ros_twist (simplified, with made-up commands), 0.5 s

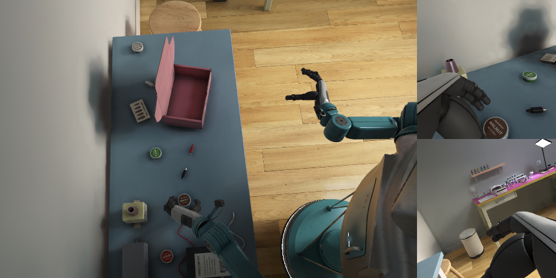R 400 -428 124, 86 -27 -43, -26 -96 8, 96, tips 15 -12 123, 21 106 124, 4 106 125. L 656 63 47, 18 -55 -82, -97 -24 -5, 62, tips 15 -8 124, 21 -86 126, 4 -86 126. Base. Camera 511 240 1221, 11 -33 -94, -96 -29 -1

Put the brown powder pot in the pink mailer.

right_twist: {linear: {x: 0.000, y: 0.000, z: 0.000}, angular: {x: 0.00, y: 0.00, z: 0.00}}
right_gripper: {position: 0.096}
right_thumb: {thumb_x: 0.000, thumb_y: 0.000, thumb_z: 0.000}
right_index: {index_x: 0.000, index_y: 0.000, index_z: 0.000}
right_middle: {middle_x: 0.000, middle_y: 0.000, middle_z: 0.000}
left_twist: {linear: {x: 0.002, y: 0.001, z: -0.006}, angular: {x: 0.00, y: 0.01, z: 0.02}}
left_gripper: {position: 0.065}
left_thumb: {thumb_x: 0.000, thumb_y: -0.012, thumb_z: 0.000}
left_index: {index_x: 0.000, index_y: 0.006, index_z: 0.000}
left_middle: {middle_x: 0.000, middle_y: 0.008, middle_z: 0.000}
cmd_vel: {linear: {x: 0.000, y: 0.000}, angular: {z: 0.000}}
